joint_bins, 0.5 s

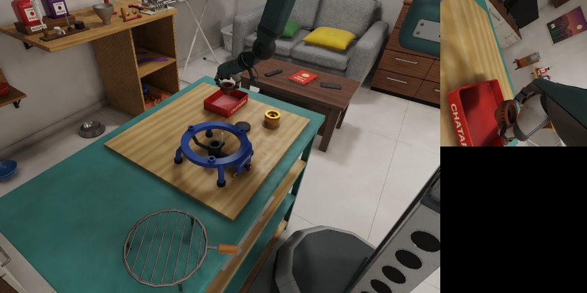R joints -6 83 83 -33 -32, 669 59 102, 27 -29 -92, 85 52 8, 33, tips 16 14 125, 16 78 125, 6 45 62. Torso joints 936. Camera 9 757 605, 54 -54 -65, -70 -71 2

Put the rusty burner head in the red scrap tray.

126 140 118 126 122 48 128 128 128 128 128 128 128 128 128 128
